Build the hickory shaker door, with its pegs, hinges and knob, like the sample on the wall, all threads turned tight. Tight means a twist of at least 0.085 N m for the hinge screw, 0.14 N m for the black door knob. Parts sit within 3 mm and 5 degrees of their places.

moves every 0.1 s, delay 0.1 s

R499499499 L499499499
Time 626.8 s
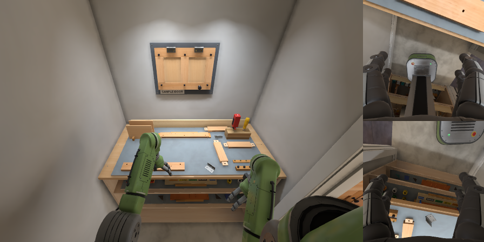C537 R572669321500600500404500472126t518426647i518574647m482574647r482426647e543634255 L463669353500600500596500528126t518574647i518426647m482426647r482574647e453622278 E484536

B502500499
B508499496
B516497492
B524495488
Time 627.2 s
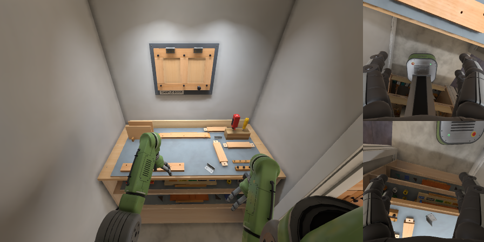C537 R572669322500600500404500472126t518426647i518574647m482574647r482426647e543634256 L463668354500600500596500528126t518574647i518426647m482426647r482574647e453622279 E484536

B532494484
B538493480
B543492477
R500500500 B548492476
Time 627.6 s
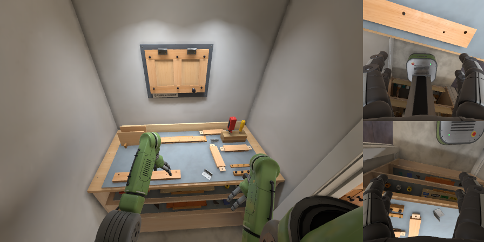C537 R572669322500600500404500472126t518426647i518574647m482574647r482426647e543634254 L463669354500600500596500528126t518574647i518426647m482426647r482574647e453622276 E484536

B551491474
B553490473
B554489472
B555490472
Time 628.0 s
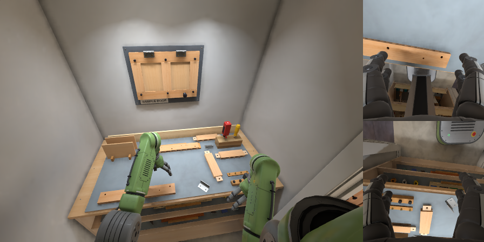C537 R572669322500600500404500472126t518426647i518574647m482574647r482426647e543634256 L463669353500600500596500528126t518574647i518426647m482426647r482574647e454622279 E484536

B553490472
B551491473
L500499497 B547491476
B542492479
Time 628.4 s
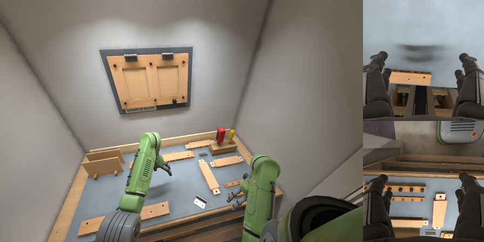C537 R572669321500600500404500472126t518426647i518574647m482574647r482426647e543634252 L463669353500600500596500528126t518574647i518426647m482426647r482574647e453622274 E484536

B537493481
B531495484
B523496488
B515498492
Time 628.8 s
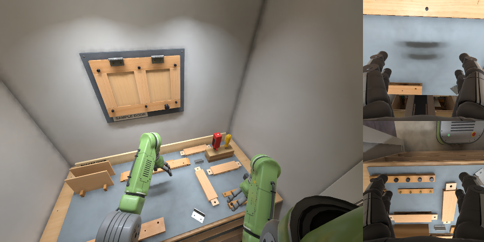C537 R572669320500600500404500472126t518426647i518574647m482574647r482426647e543634254 L463669352500600500596500528126t518574647i518426647m482426647r482574647e453622277 E484536

B507499496
hold
hold
hold
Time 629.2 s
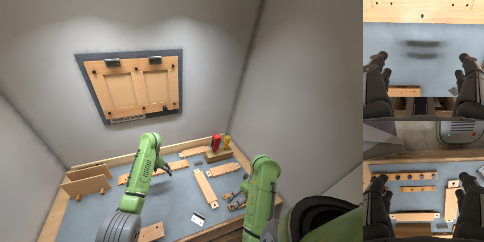C537 R572669321500600500404500472126t518426647i518574647m482574647r482426647e543634254 L463669352500600500596500528126t518574647i518426647m482426647r482574647e454622277 E484536

hold
hold
E503504
E519524
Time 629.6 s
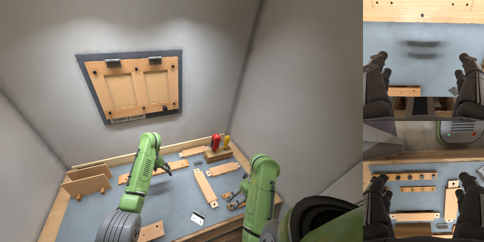C537 R572669321500600500404500472126t518426647i518574647m482574647r482426647e543634255 L463669353500600500596500528126t518574647i518426647m482426647r482574647e453622278 E484536

E542551
E559572
E560573
E542552
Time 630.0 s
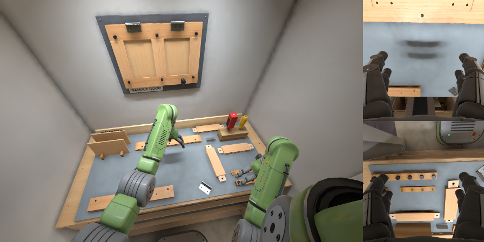C549 R587664309500600500401500489126t518426647i518574647m482574647r482426647e547629249 L485664359500600500599500512126t518574647i518426647m482426647r482574647e463617287 E494548

hold
hold
hold
hold
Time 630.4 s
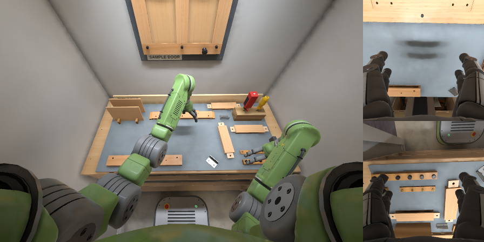C557 R595661301500600500400500499126t518426647i518574647m482574647r482426647e549626245 L500661361500600500600500501126t518574647i518426647m482426647r482574647e470614292 E500556

hold
hold
R499507508 L490500498
R500515517500501500500t500503500i500498500m500498500r500502500e507507510 L480502497
R501513521500507500500t500508500i500492500m500492500r500508500e508504512 L469504496
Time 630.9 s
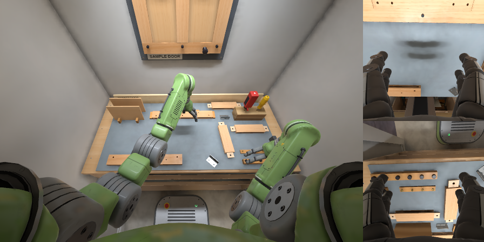C557 R595662302500600500400500499126t518426647i518574647m482574647r482426647e550627246 L498661361500600500600500501126t518574647i518426647m482426647r482574647e469615292 E500556

R502507520500513500500t500512500i500488500m500488500r500512500e509502513 L460506494
R503503520501517499500t500510500i500489500m500489500r500511500e509499515 L454507493
R504502521501518499500t500508500i500489500m500489500r500511500 L452507493
R504502521501519500500t500506500i500489500m500489500r500511500 L451506493
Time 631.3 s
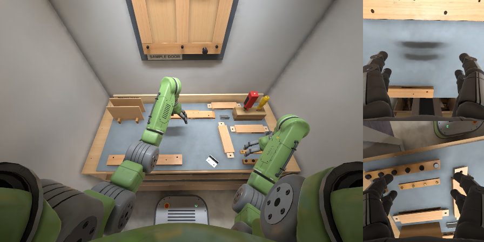C557 R597668311500600499401500516108t518438647i518562647m482562647r482438647e554628252 L482664359500600500600500501126t518574647i518426647m482426647r482574647e461619286 E500556

R504502521501519500500t500505500i500489500m500489500r500511500 L451507494
R505502522500519500500t500505500i500490500m500490500r500510500 L452507494
R505502522500518500500t500507500i500496500m500496500r500504500 L452507494
R504502521501518499500t500508500i500497500m500497500r500503500 L454507494
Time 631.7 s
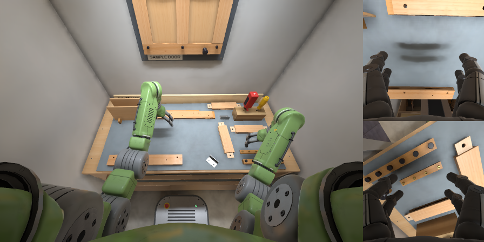C557 R599669322499600499410500544088t518445647i518549647m482549647r482451647e559630260 L461668357501600500600499501126t518574647i518426647m482426647r482574647e452622282 E500556

R504502521501519499500t500501500i500494500m500494500r500506500 L458506494
R504501521501519500500t500511500i500476497m500476497r500524497 L466504494
R505501521500518500500t500501500i500500499m500500499r500500499 L476503496
R505502521500518500500t500502500i500506500m500506500r500494500 L488502498
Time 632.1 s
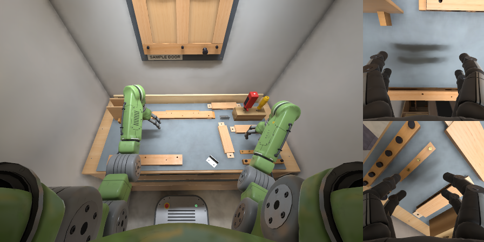C557 R601670331500600500426500567072t518452647i518540647m482540647r482460647e563630268 L444671354501600500600499501126t518574647i518426647m482426647r482574647e446623278 E500556

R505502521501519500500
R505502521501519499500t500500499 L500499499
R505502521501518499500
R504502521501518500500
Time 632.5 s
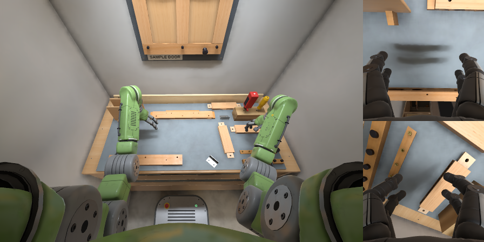C557 R603672341500600499448500585075t518454647i518545647m482545647r482455647e567630277 L440671354500600500600500501126t518574647i518426647m482426647r482574647e445623278 E500556

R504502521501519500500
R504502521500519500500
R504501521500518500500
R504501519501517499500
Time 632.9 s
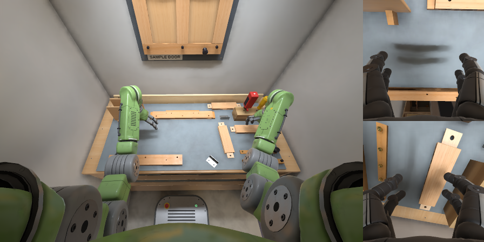C557 R605673350500600499470500596075t518454646i518545647m482545647r482455647e570627285 L441671354500600500600500501126t518574647i518426647m482426647r482574647e445623278 E500556

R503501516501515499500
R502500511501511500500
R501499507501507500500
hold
